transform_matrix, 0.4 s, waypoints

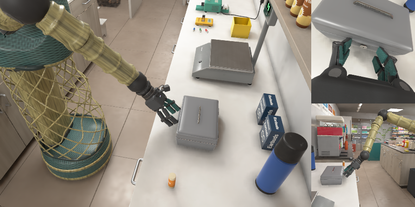R 818 -319 952, 70 -1 -71, 0 -100 0, 70. Camera 886 -1044 1694, -15 72 -68, 98 21 1
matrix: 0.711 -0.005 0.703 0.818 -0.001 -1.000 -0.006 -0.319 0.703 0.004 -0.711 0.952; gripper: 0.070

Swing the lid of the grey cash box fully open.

matrix: 0.736 -0.005 0.676 0.820 -0.006 -1.000 -0.001 -0.318 0.676 -0.004 -0.736 0.973; gripper: 0.051
